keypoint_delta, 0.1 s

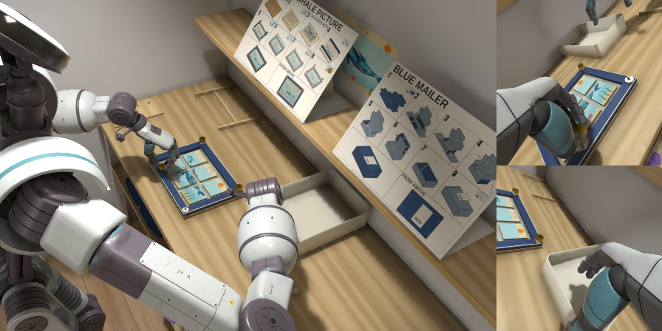R 123 1209 1060, 0 100 0, 41 0 91, 110, tips 22 -7 153, 34 123 155, 9 123 155. L -235 1246 1324, -1 100 1, -100 -1 -6, 15, tips 22 -41 153, 34 -76 154, 9 -76 154. Base. Camera 1342, 4 68 73, 100 -5 0

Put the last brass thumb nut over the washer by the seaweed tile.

R500499500502501504498500496t500500500i500500500m500500500 L537505445518501502488500495t501491498i499505499m499506497 B500500500
